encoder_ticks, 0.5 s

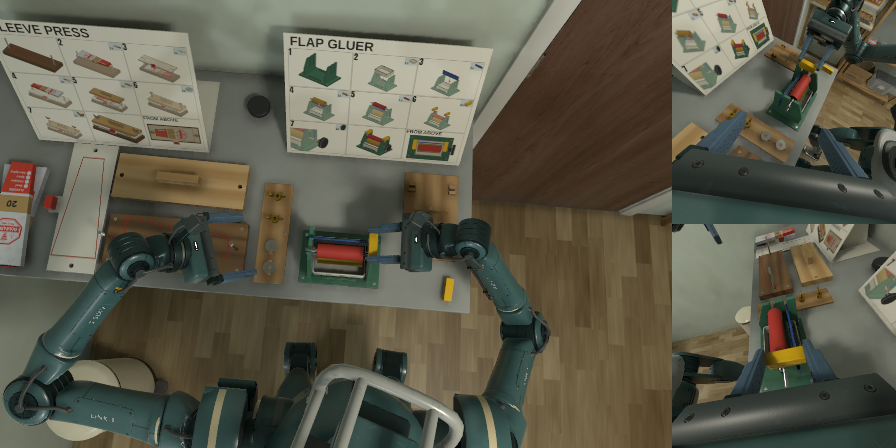R joints 47 28 -29 114 -90 86 -26, 411 -25 130, -1 82 -58, 100 1 0, 51. L joints 94 88 -71 123 -51 66 -32, 372 232 208, 27 -71 -65, -93 -36 0, 100. Torso joints 374. Base. Camera 209 44 1122, 23 1 -97, 9 -100 1
2582,2364,1717,3345,1030,3023,1751,51,3120,3045,1244,3449,1467,2803,1684,100,374,0,0,2048

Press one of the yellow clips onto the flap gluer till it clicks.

2582,2359,1709,3345,1021,3018,1754,40,3120,3046,1244,3448,1468,2803,1682,100,374,0,0,2048
